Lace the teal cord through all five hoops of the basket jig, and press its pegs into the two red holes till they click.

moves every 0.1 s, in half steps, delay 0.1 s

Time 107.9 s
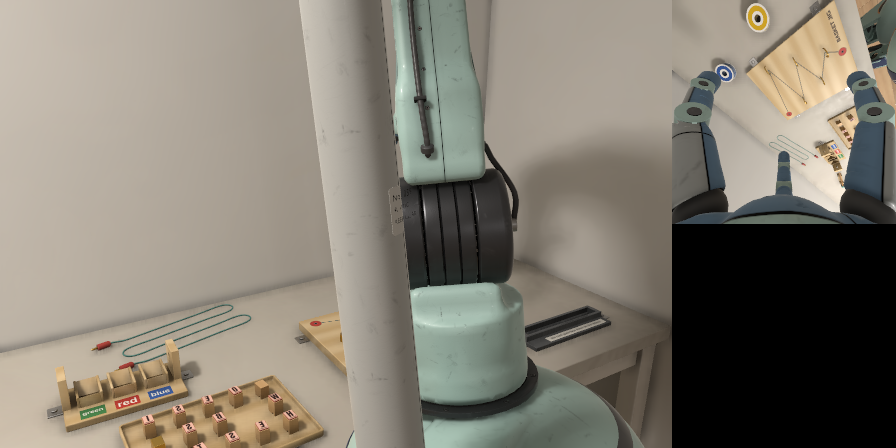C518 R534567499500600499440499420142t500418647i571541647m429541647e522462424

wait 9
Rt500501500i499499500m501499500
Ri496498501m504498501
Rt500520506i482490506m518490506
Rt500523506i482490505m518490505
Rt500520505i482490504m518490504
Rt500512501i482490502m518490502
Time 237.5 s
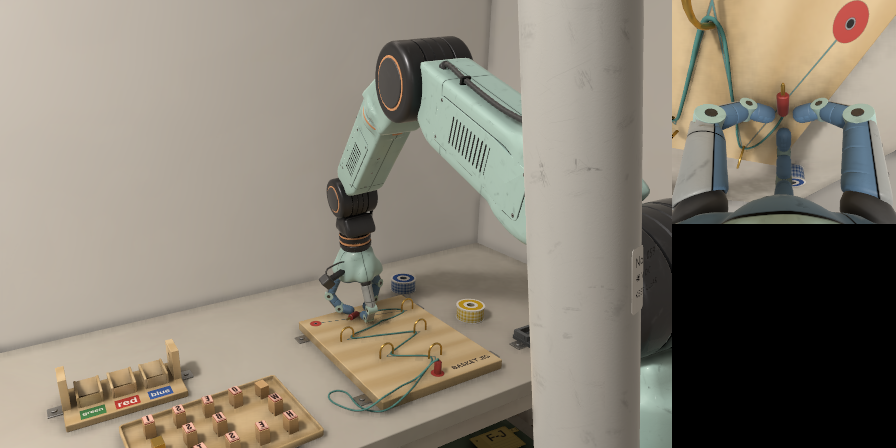C518 R510634509506600508465495593024t500480632i517510632m483510632e528516441

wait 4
R499498498t500505500i496498500m504498500
R497498497
Ri496497500m504498500
Rt500504500i496497500m504498500
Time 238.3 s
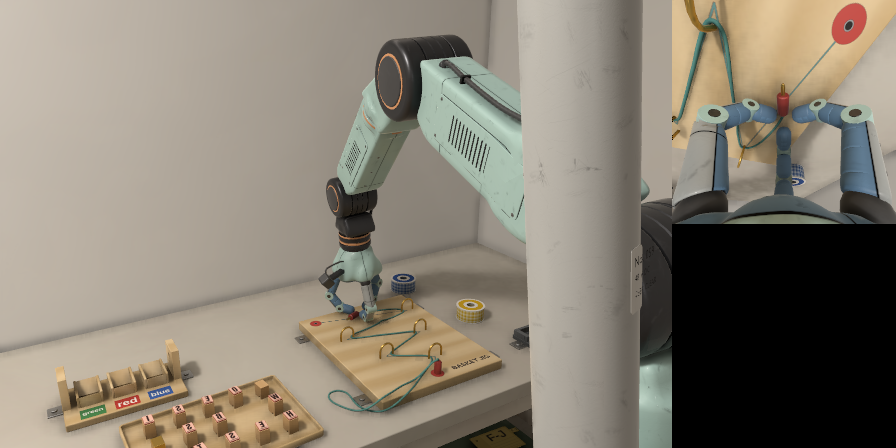C518 R510634509506600508465495593018t500484632i515509633m485509633e528515441

Rt500504500i496497500m504498500
Rt500504500i495497500m504498500
Rt500504500i500500499m504497500
Rt500504500i501501500m504497500
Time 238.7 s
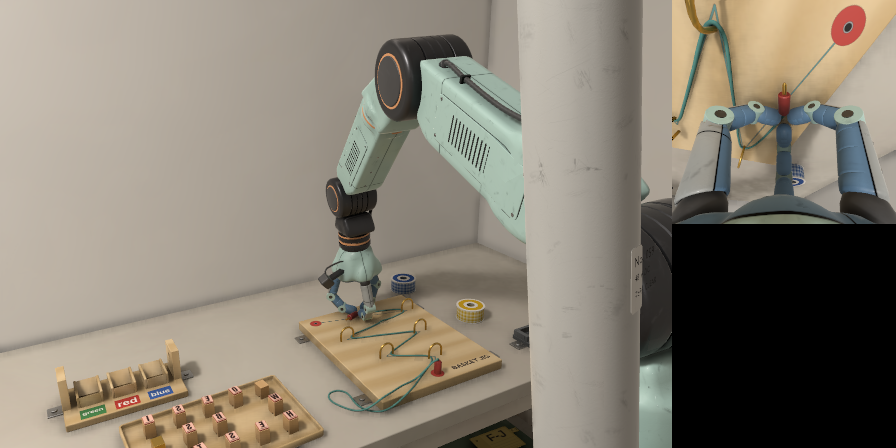C518 R509634509506600508465495593009t500488632i511506633m489506633e528515441

Rt500504500m504497500
Rt500504500m505498500
Rt500505500m505498500
Rt500505500m505497499
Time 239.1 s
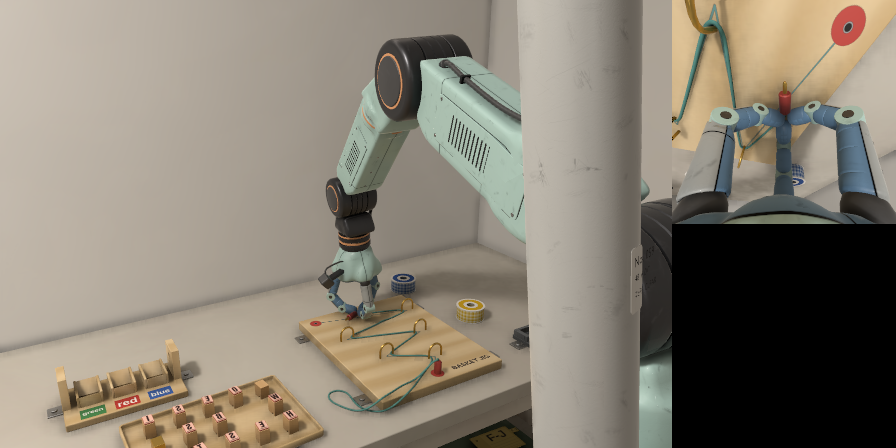C518 R509634509506600508465495593003t500492633i511507633m493504633e528515441

Rt500505500m506496499
Rt500502499i499499500m502498498
Rt500504497i496497498m506496495
Rt500506495i493495496m509494492
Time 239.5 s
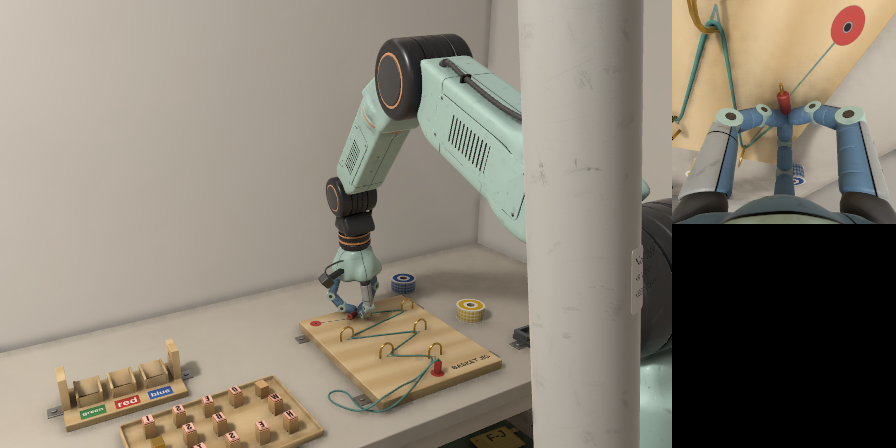C518 R509634508506600508465495593001t500495634i511507633m495504635e528515441

Ri493496495
Rt500505497i497498498m506494495
Rt500504498m505495496
R500498500
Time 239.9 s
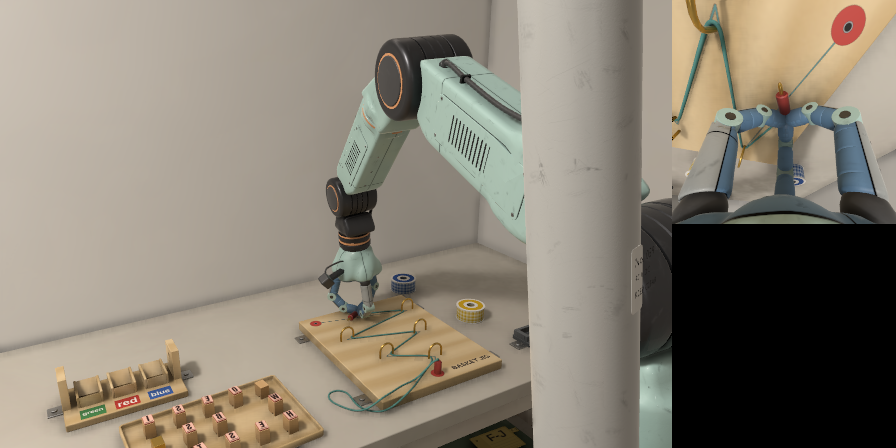C518 R509634509506600508465495593000t500495633i509505632m496505634e528515441

R496482498
R489462496t500504497
R481448493502498499500
R470444489505496496500
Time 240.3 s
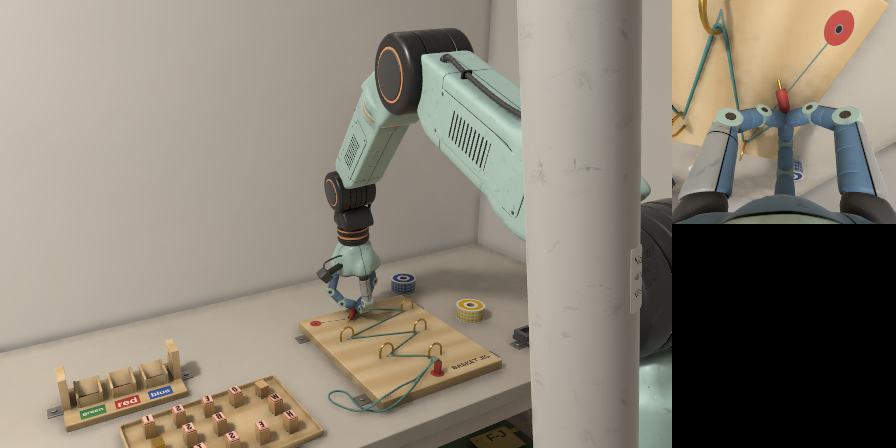C518 R509630508506600508465495593000t500495634i509505632m496505635e528512439

R445458479512488492500m506494495
R423474469518480487500t500505496m506494494
R420486466519480486500i496497497m507494494
R432494474518482487500t500506496i495497497
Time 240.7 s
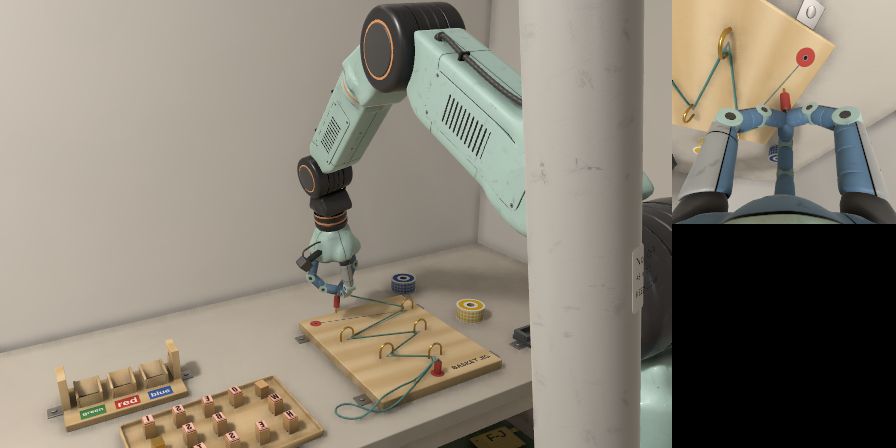C518 R498621504511598517456490589000t500495634i509505632m496505634e522505432

R464506495510488494500i495497496m508493493
R495516512503496497500
R505512514
R502506506
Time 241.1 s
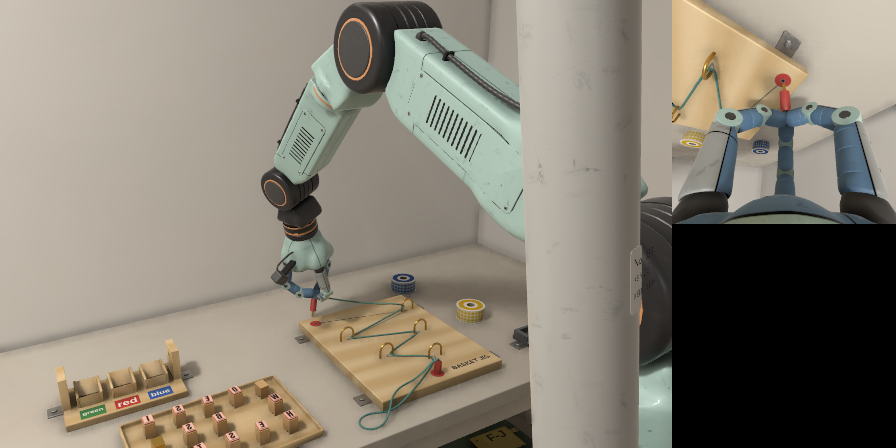C518 R489621502515596526448485584000t500495633i509505632m496505634e516506429

Ri494497496
hold
Rt500507495
Rm509492492
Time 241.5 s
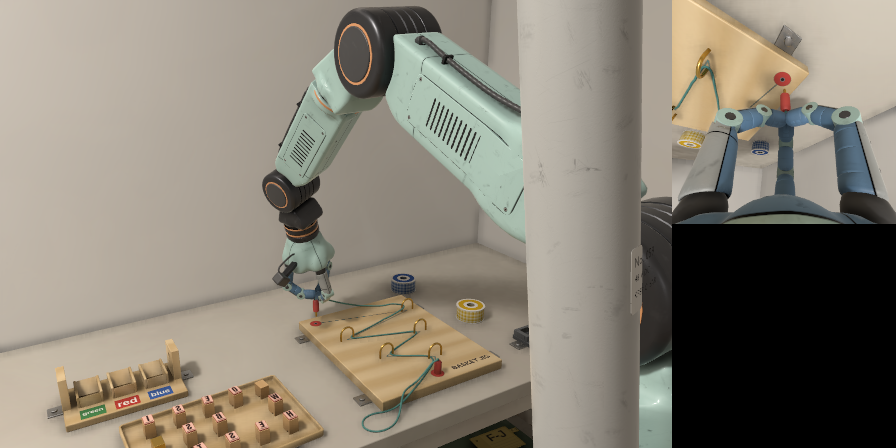C518 R490622503515595526448486584000t500495633i509505632m496505634e516507430

hold
Ri494496495
hold
hold
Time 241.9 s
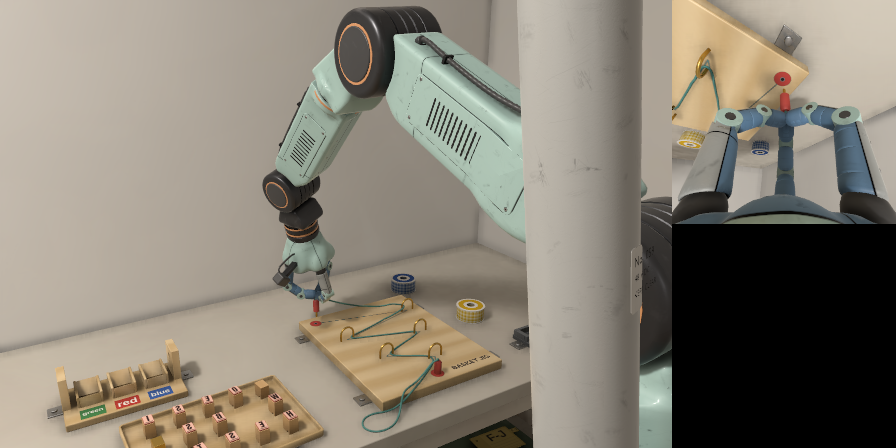C518 R490622503515595526448485584000t500495633i509505632m496505634e516507430

hold
hold
R500506497
R500510494
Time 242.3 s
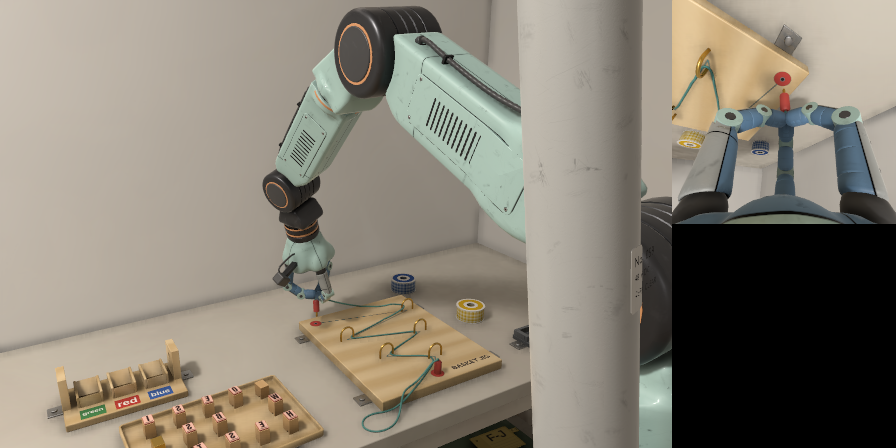C518 R490622503515595526448485584000t500495633i509505632m496505634e516507430

R500512494
R502510499
R503506503
R504504507
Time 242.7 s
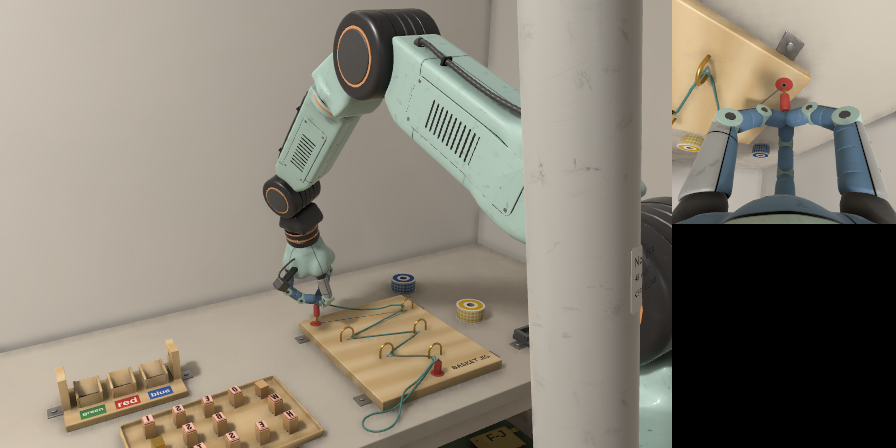C518 R490624503515595526448485584000t500495633i509505632m496505634e515508430

R509504513
R513506518
R514510519
R514512519
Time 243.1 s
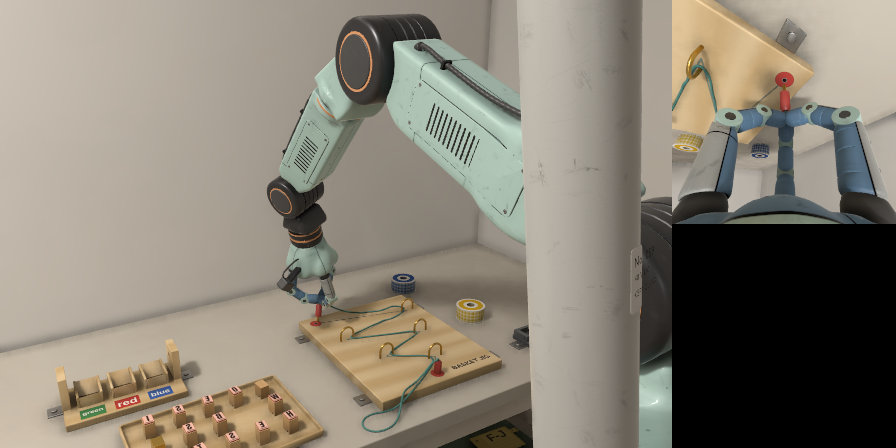C518 R492625505515596526448485584000t500495633i509505632m496505634e516509432

R508508512
hold
R500500500
hold
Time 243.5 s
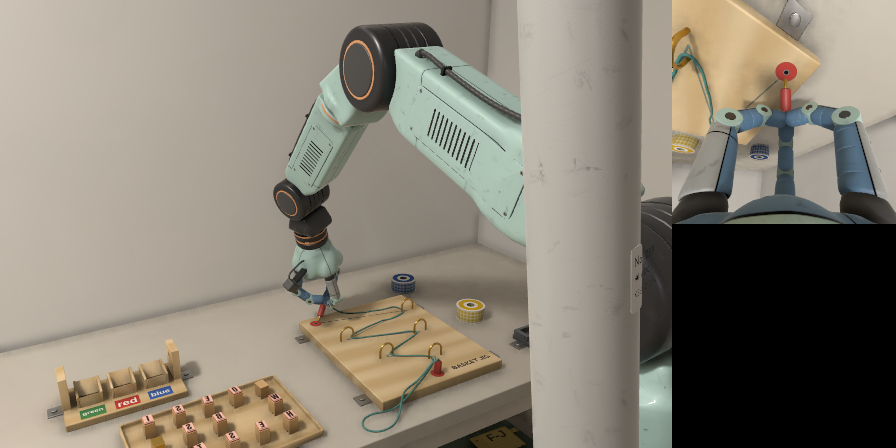C518 R493627508515596526448486584000t500495633i509505632m496505634e517511433

hold
R499498498
R497496497
R498496494
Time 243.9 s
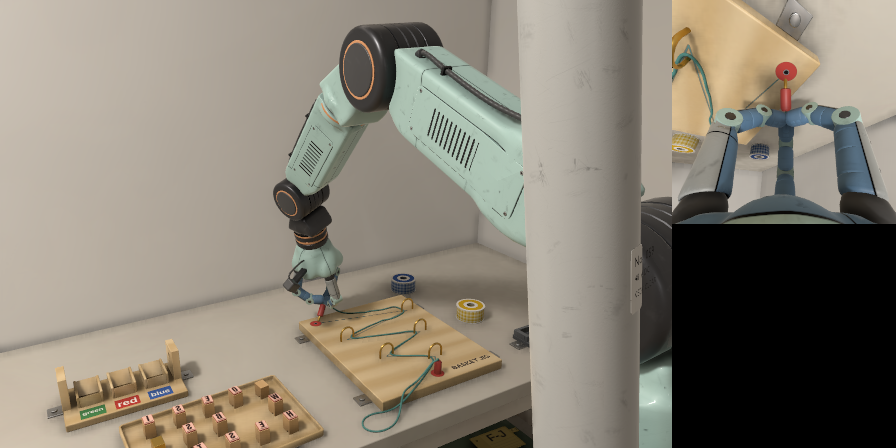C518 R493627508515596526448485584000t500495633i509505632m496505634e517511433

hold
R497500497
R497500497
R497500497
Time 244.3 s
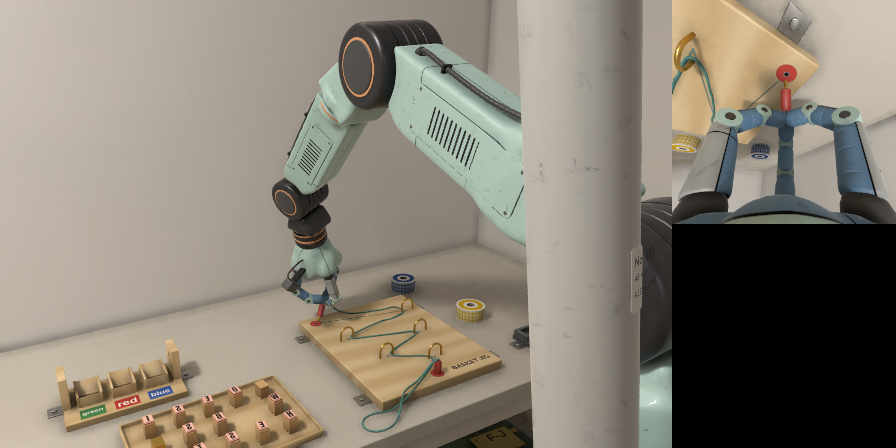C518 R493627507515595526448485584000t500495633i509505632m496505634e517510433

hold
R499500498
hold
R499504496
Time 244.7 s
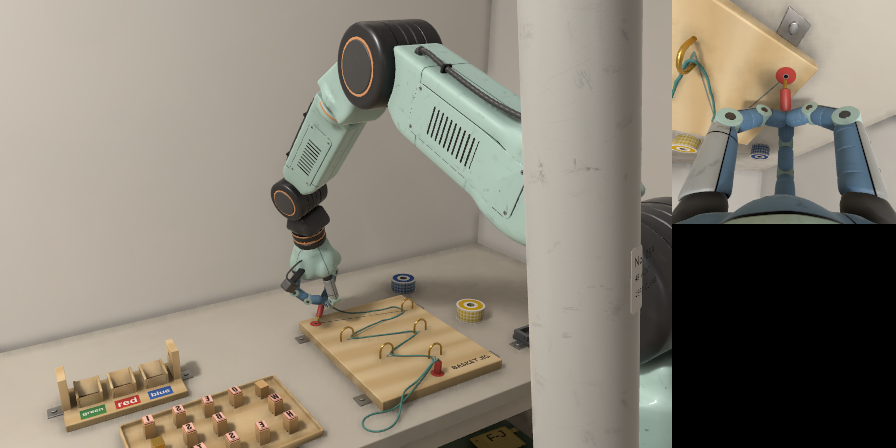C518 R493627506515595526448485584000t500495633i509505632m496505634e516510432

R498506494
R496506495
R496504495
Rt500506496i495497496m508493493
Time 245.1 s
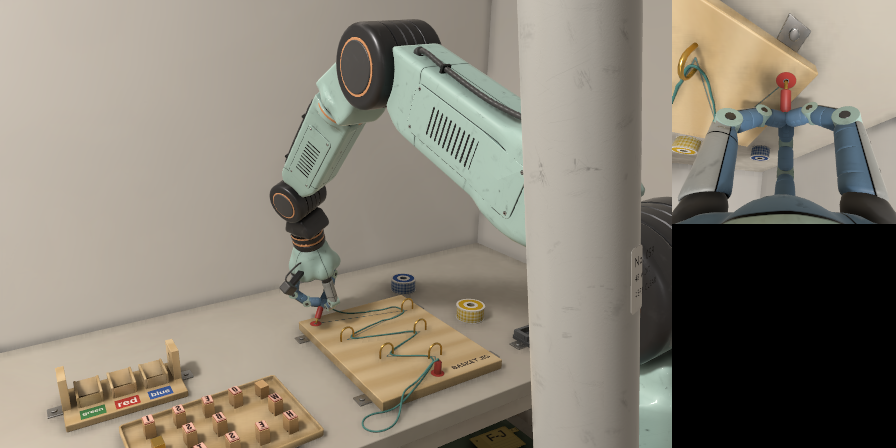C518 R492627506515595526448485584000t500495633i509505632m496505634e516510432

Ri494497496
Rt500507495m509492492
hold
hold
R499502496507500496500
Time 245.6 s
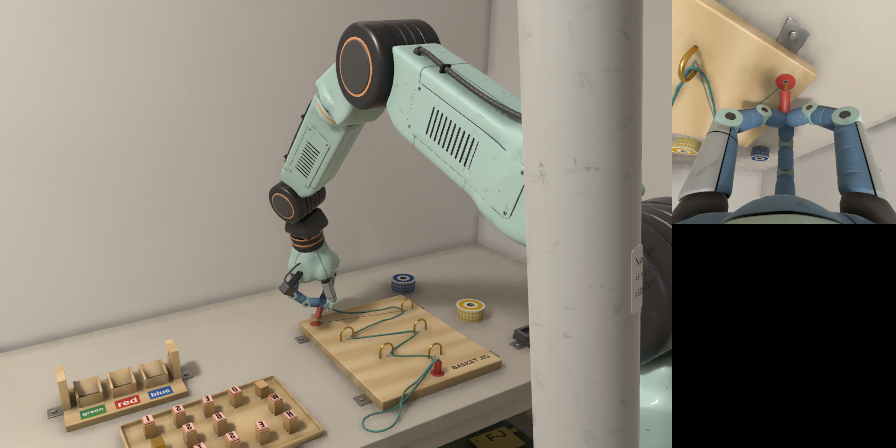C518 R492627505515595526448485584000t500495633i509505632m496505634e516510432

R498502491515500492500
R494500487521500487500
R492500485525500483500
R490500485528500483500
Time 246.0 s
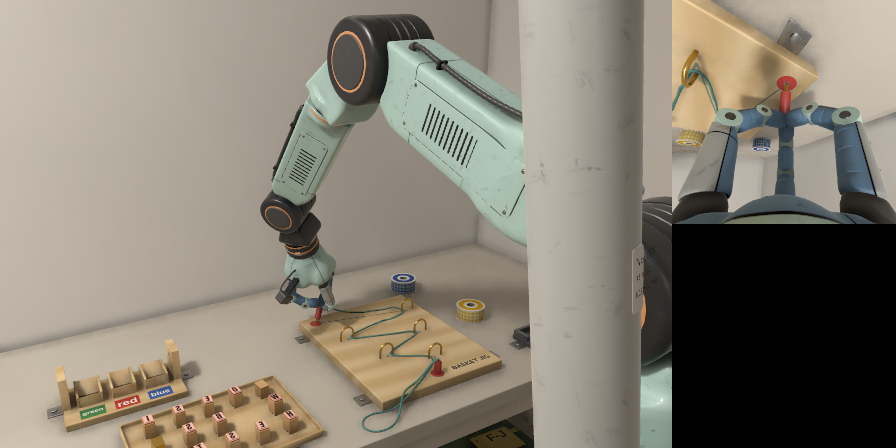C518 R491627504521591537446479582000t500495633i509506632m496505634e513509430

R488502484531500484500
R490504485529500485500
R491506487527500485500
R495510491516500491500
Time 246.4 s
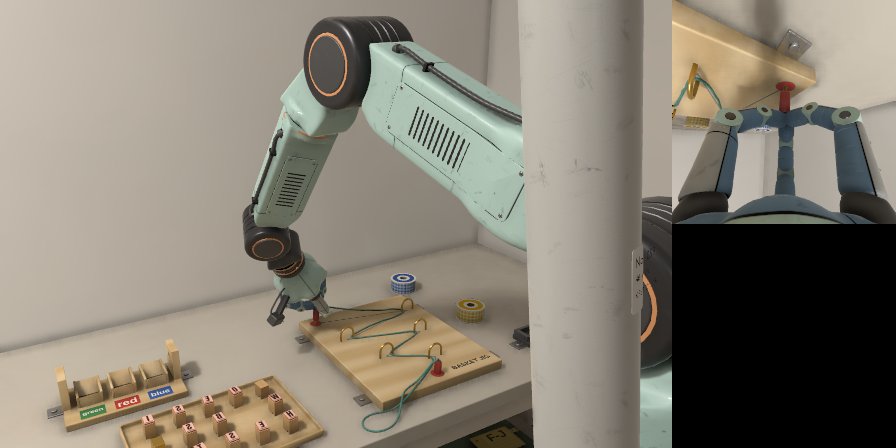C518 R490626501531578555443469576000t500495633i509506632m496505634e507509425

R496512495
R499514498
R500518500i494496496
hold
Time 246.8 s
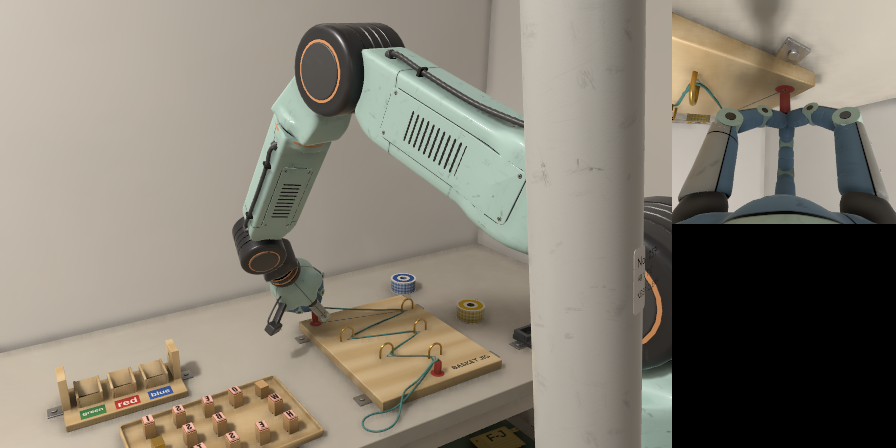C518 R489626501533574559443466575000t500496632i509506632m496506634e504511424

hold
hold
R501520502
R501524502
R501524502
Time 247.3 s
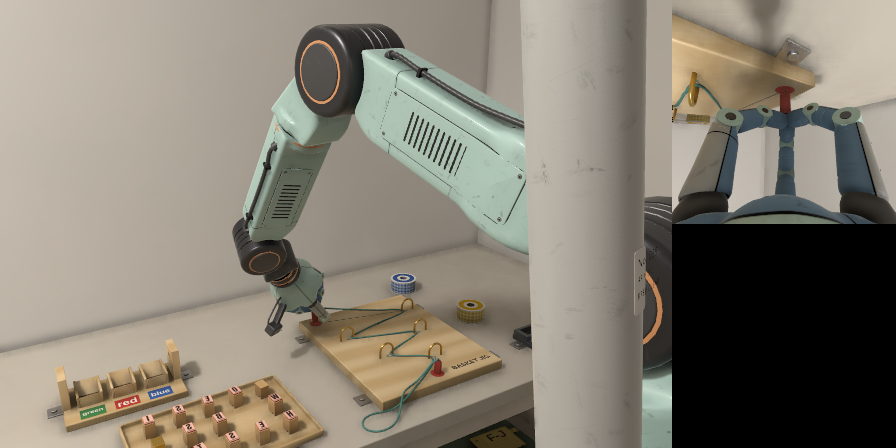C518 R489627501533574559443466575000t500496632i509507632m496506634e504512424

hold
hold
hold
hold
R499504498
